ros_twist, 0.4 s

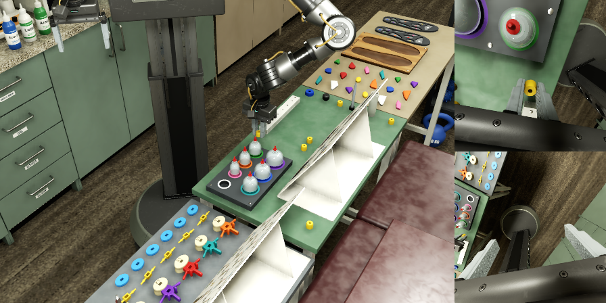R 364 -229 492, 0 0 -100, 0 -100 0, 110. L 242 273 46, 0 0 -100, -67 -75 0, 20. Base. Camera 1623 23 1125, -77 8 -64, 12 99 -2

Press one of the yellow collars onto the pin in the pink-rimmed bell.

right_twist: {linear: {x: 0.000, y: 0.000, z: 0.000}, angular: {x: 0.00, y: 0.00, z: 0.00}}
right_gripper: {position: 0.110}
left_twist: {linear: {x: 0.126, y: -0.139, z: 0.101}, angular: {x: 0.00, y: 0.00, z: 0.00}}
left_gripper: {position: 0.010}
cmd_vel: {linear: {x: 0.000, y: 0.000}, angular: {z: 0.000}}
